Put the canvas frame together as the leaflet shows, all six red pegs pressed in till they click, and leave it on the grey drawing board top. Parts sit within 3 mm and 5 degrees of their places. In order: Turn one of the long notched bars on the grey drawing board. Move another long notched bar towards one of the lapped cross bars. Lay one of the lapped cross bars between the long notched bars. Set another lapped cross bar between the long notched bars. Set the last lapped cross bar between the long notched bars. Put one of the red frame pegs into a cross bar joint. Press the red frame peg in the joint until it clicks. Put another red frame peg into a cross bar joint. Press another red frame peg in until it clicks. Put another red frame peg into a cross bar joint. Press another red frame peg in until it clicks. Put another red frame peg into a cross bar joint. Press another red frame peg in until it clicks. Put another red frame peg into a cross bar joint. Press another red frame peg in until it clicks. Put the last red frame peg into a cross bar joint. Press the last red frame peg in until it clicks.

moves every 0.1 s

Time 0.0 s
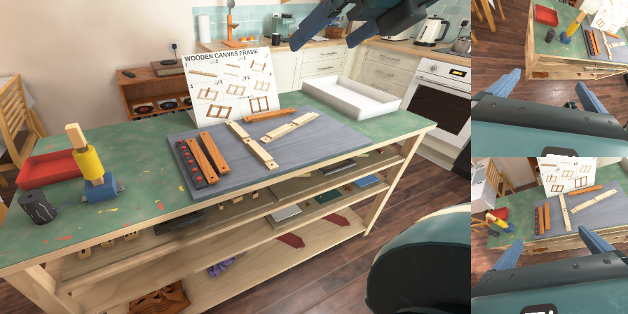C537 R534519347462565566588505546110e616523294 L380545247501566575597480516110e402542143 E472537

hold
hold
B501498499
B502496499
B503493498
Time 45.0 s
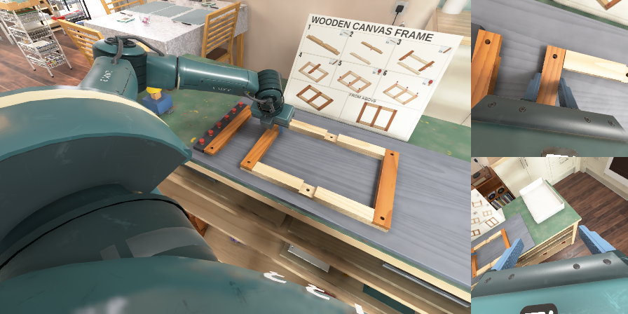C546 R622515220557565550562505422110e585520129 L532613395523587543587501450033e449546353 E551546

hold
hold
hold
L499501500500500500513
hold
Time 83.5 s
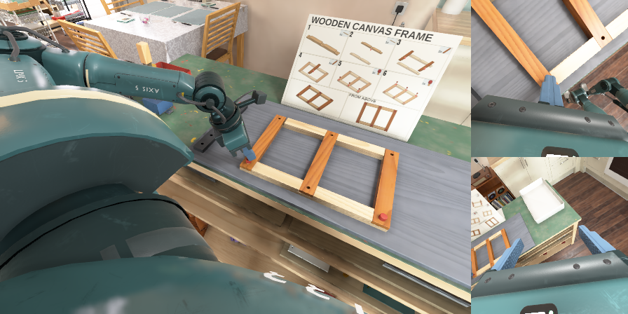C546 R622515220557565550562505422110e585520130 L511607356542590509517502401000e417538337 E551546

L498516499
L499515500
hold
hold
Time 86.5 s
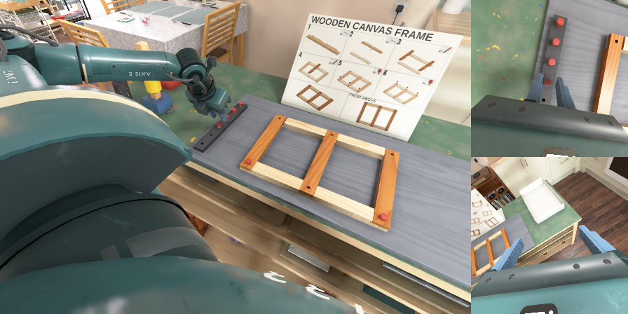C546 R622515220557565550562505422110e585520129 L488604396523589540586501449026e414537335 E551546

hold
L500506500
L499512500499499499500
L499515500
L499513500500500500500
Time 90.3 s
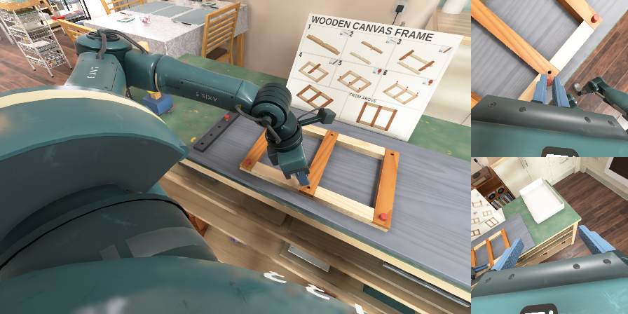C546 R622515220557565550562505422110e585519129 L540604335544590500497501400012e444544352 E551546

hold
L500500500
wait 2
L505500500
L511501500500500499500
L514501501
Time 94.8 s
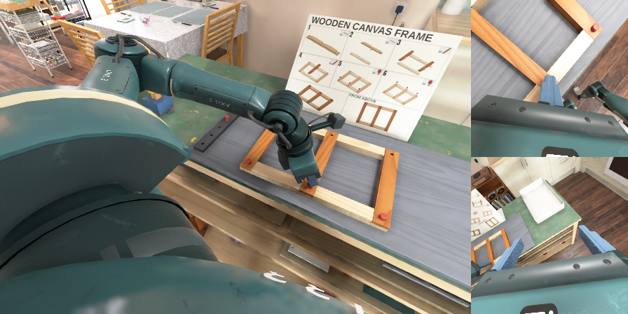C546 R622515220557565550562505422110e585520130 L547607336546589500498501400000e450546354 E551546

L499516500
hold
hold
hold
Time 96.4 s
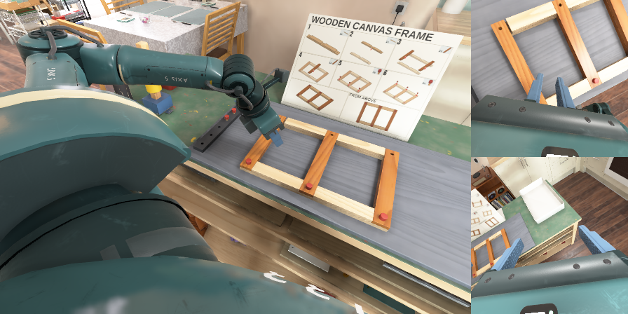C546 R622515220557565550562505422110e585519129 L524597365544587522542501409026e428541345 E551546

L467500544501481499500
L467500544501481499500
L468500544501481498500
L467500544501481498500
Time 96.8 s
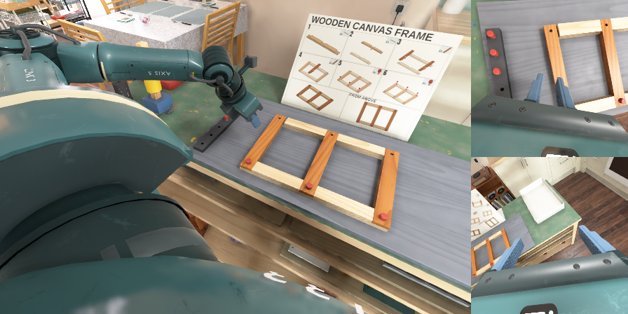C546 R622515220557565550562505422110e585520129 L511597384539586534565501424026e420539340 E551546

L466501544501481499500
L467503543502482499500
L469507541502482499500
L472511536501484499500
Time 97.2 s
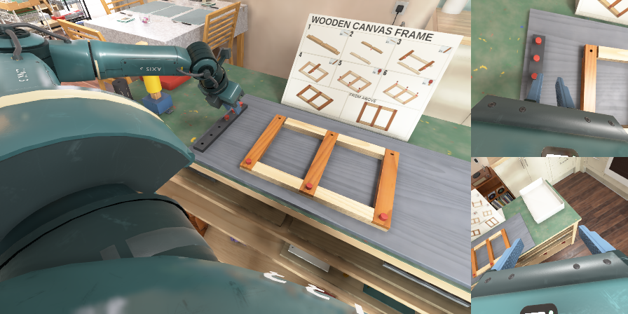C546 R622515220557565550562505422110e585520129 L497599401530585544582500443026e418538338 E551546

L481513524500489499500
L490513513500494499500
L497509504501498500500
hold
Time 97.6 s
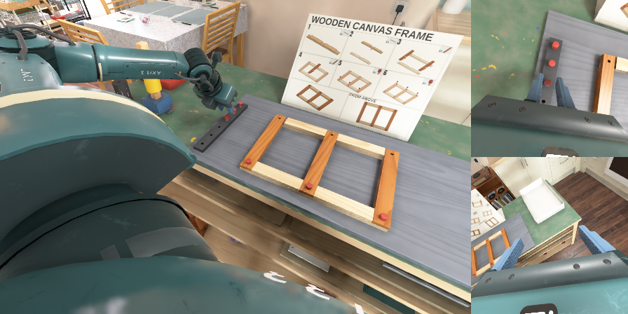C546 R622515220557565550562505422110e585520129 L493603406527584547587500450026e419538339 E551546

hold
hold
hold
L500506500
L500511500
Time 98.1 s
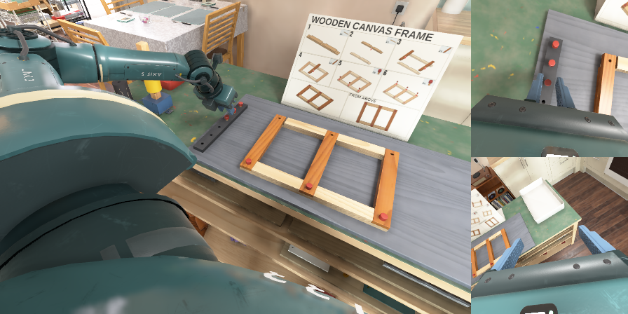C546 R622515220557565550562505422110e585519129 L493605406527584547586500450026e419538339 E551546

L500515500
L500513500
L500508499
hold
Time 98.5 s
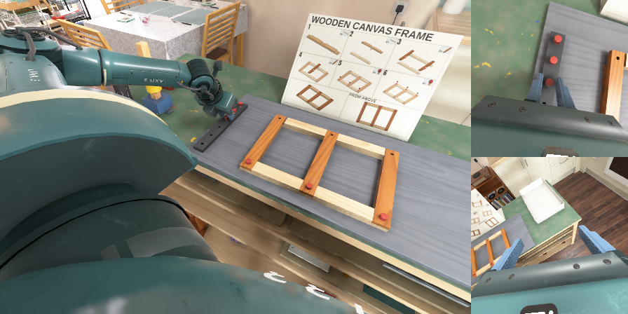C546 R622515220557565550562505422110e585519129 L493609406527584547586500450026e420539340 E551546

hold
L500500500500500500474
hold
hold
hold
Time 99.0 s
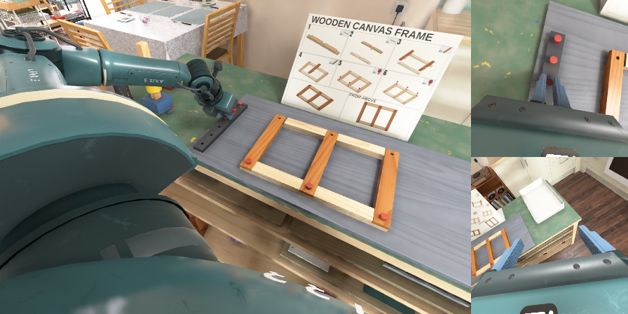C546 R622515220557565550562505422110e585519129 L493609406527584547586500450014e420539340 E551546

hold
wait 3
L500493500
L501485500
L505478499500501500500
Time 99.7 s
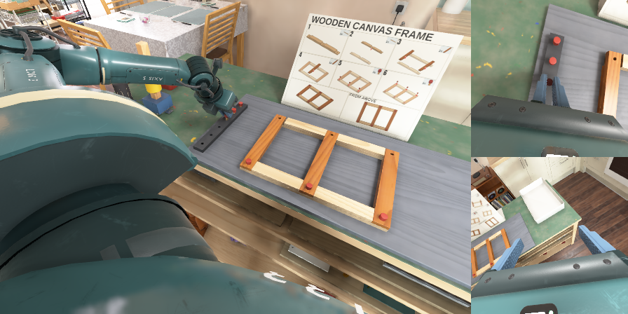C546 R622515220557565550562505422110e585519129 L493606406527584547586500450012e419539339 E551546

L513476496
L527479490500503500500
L541484484500505500500
L549491481500506500500
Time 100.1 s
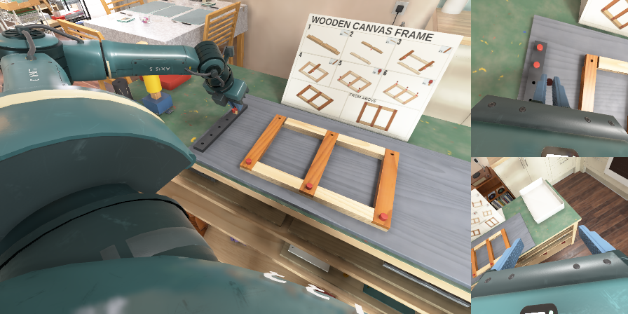C546 R622515220557565550562505422110e585519129 L503598402529584546584500446012e423539342 E551546

L552496479500506500500
L553499479500506500500
L554500479500506500500
L554500479500506500500e539507517
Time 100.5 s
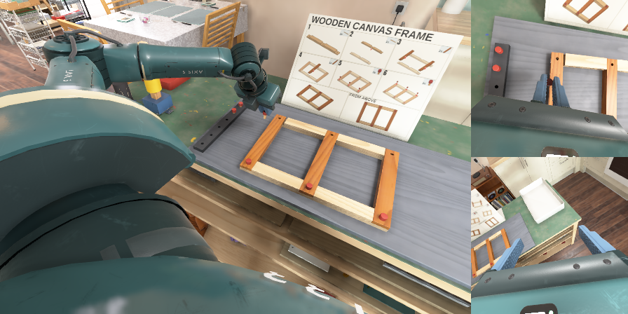C546 R622515220557565550562505422110e585519129 L525597393533584543579501439012e436544349 E551546

L553500479500506500500
L553500479500506500500
L553501478500506500500
L552500479500506500500
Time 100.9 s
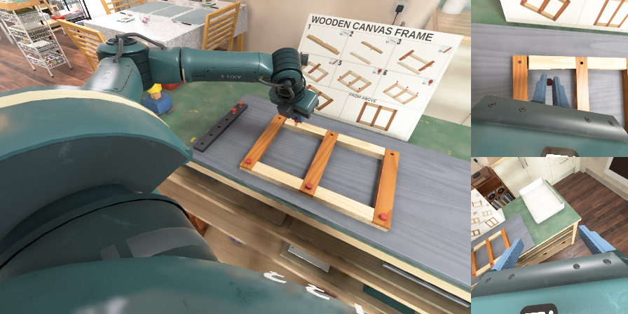C546 R622515220557565550562505422110e585519129 L547597385536584540574501433012e453547354 E551546

L553500479500507500500
L553500480500507499500
L553500479500506499500e548503499
L553500479500506500500e549501496
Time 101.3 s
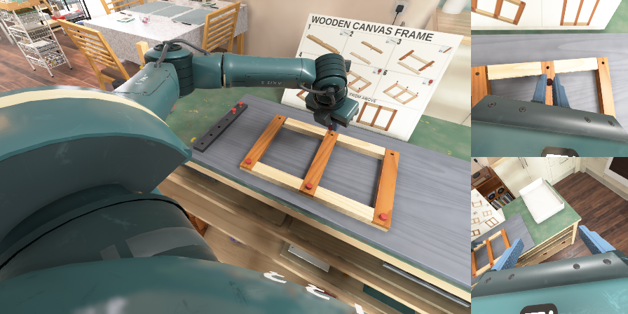C546 R622515220557565550562505422110e585519129 L569597376539584537567501426012e473549355 E551546

L553500478500506500500e550501493
L553502479500506500500
L551502480501506499500
L549505481501506499500
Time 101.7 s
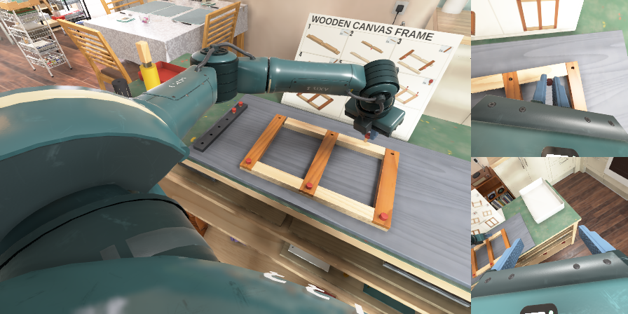C546 R622515220557565550562505422110e585519129 L591597368542584533561501421012e493550351 E551546

L543509483500505500500
L530513488500503500500
L515514493500502499500
L505509498
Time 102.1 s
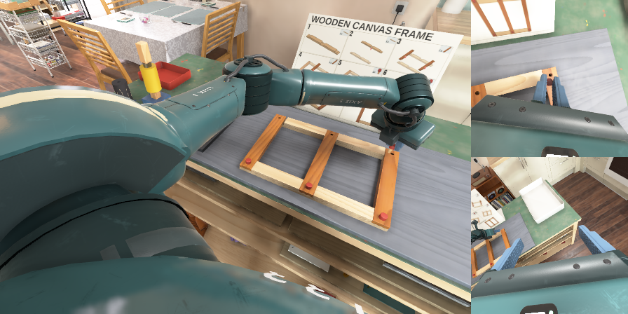C546 R622515220557565550562505422110e585519129 L604602362544584531557501418012e505552345 E551546

hold
hold
hold
hold
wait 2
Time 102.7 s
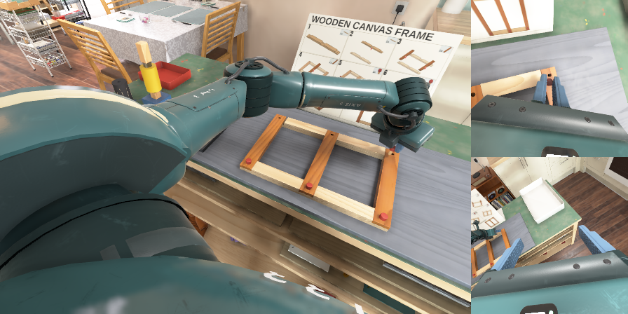C546 R622515220557565550562505422110e585519129 L605602362544584531556501417012e506553345 E551546

L504501502500500501500
L507501504
L510500505
L509500505
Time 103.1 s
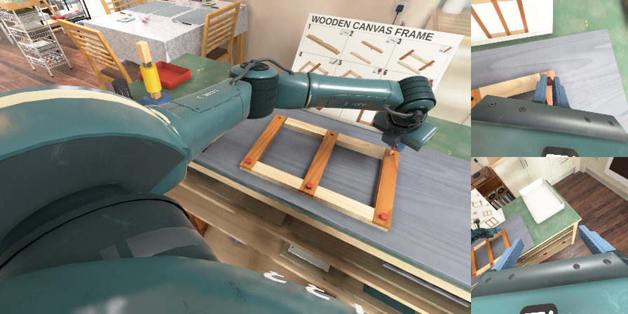C546 R622515220557565550562505422110e585519129 L607603363544585531556501417012e508553343 E551546

L506501503
L502502501
L500504500
L500505500
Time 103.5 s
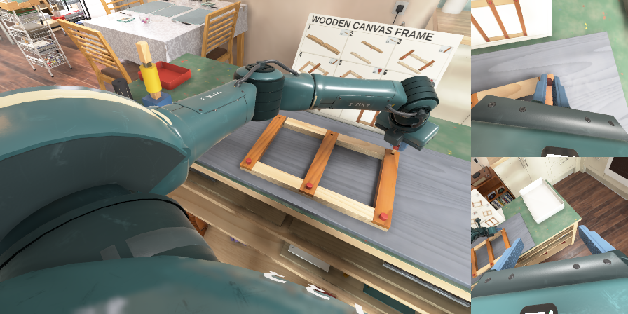C546 R622515220557565550562505422110e585519129 L609603364544584531556501417012e510553342 E551546

L500505500
L500504501
L500503501
L500503502
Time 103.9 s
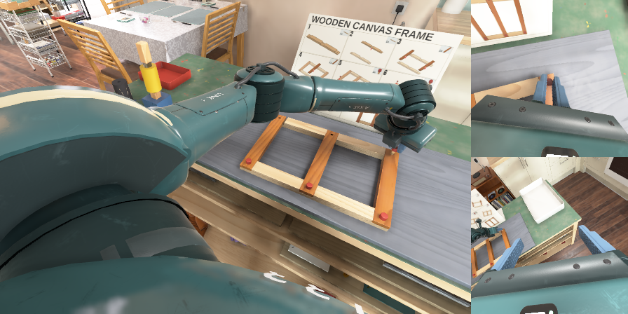C546 R622515220557565550562505422110e585519129 L609605365544585531556501417012e510554342 E551546

hold
L500503501
L500505501
L500506500
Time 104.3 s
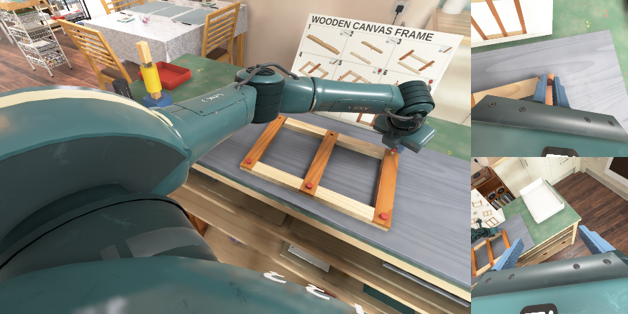C546 R622515220557565550562505422110e585519129 L609605365544584531556501417012e510554342 E551546

hold
hold
hold
hold
L499506500
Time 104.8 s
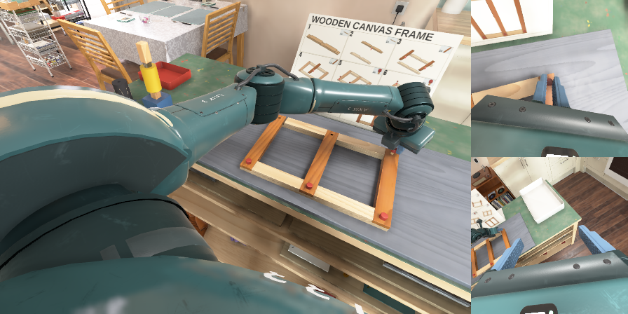C546 R622515220557565550562505422110e585519129 L609606365544584531556501417012e510554342 E551546

L499509500500500500510
hold
hold
L501500500
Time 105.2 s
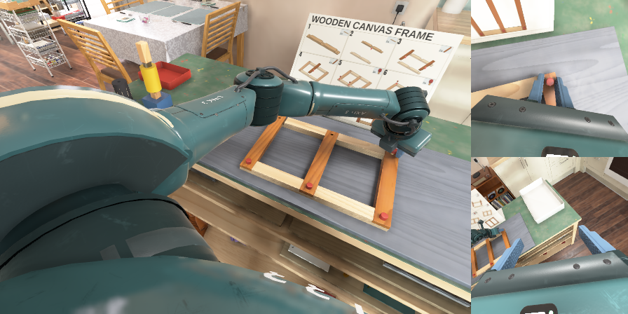C546 R622515220557565550562505422110e585519129 L608608365544584531556501417022e510555341 E551546

L501498500
L501490500
L501482500
L501485501
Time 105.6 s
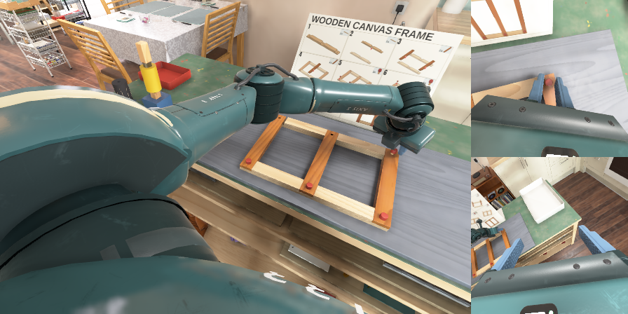C546 R622515220557565550562505422110e585519129 L609605365544584531556501417022e510554342 E551546

L502494502
hold
hold
hold
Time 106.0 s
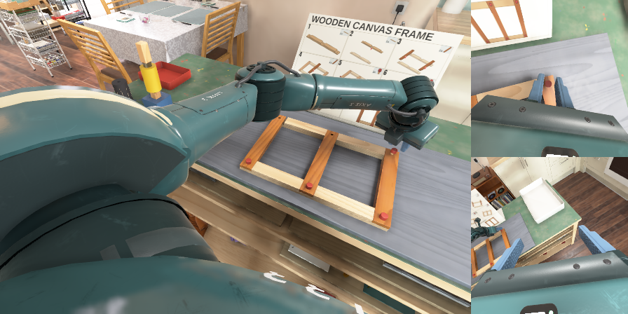C546 R622515220557565550562505422110e585519129 L609603365544584531556501417022e511553341 E551546

L500500500500500500477
hold
hold
hold
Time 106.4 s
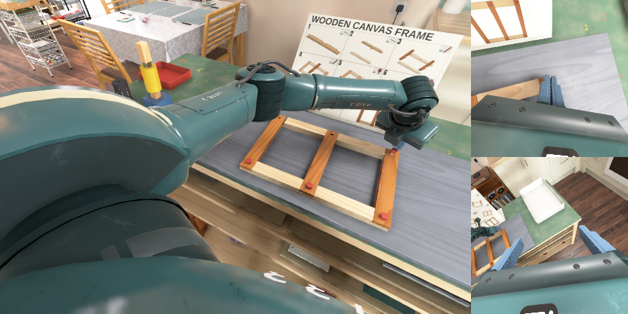C546 R622515220557565550562505422110e585519129 L609603365544584531556501417000e511553341 E551546

hold
hold
L500502500
L500505500
L500509500
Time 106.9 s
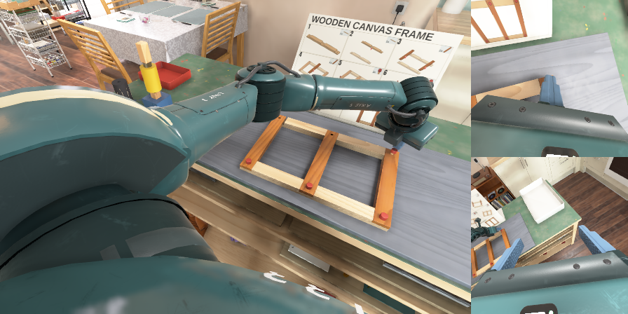C546 R622515220557565550562505422110e585519129 L609604365544584531556501417000e511553341 E551546

L500510500
L499512499
L499516499
L499516500
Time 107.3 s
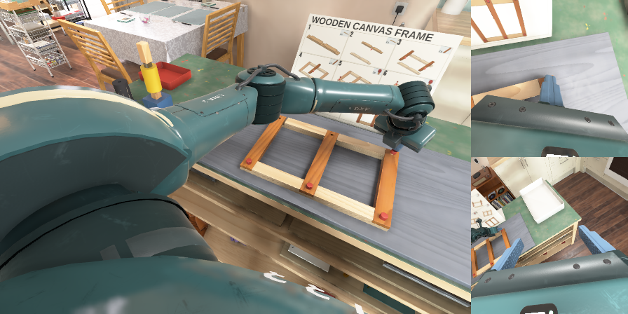C546 R622515220557565550562505422110e585519130 L610605365545584532556501417000e511554341 E551546

L499515500
hold
hold
L499504500
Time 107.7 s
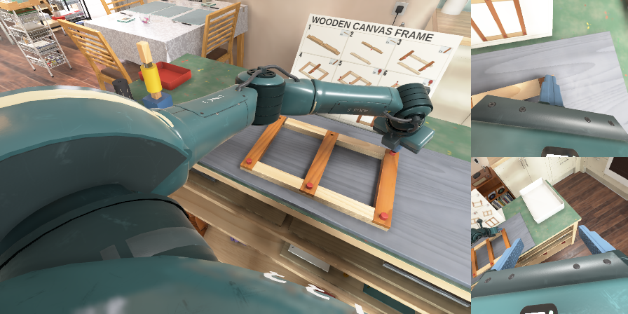C546 R622515220557565550562505422110e585519130 L610606366545584532556501417000e511555341 E551546

L499496500
L498486501
L494476503500499500526
L480476509500497500500
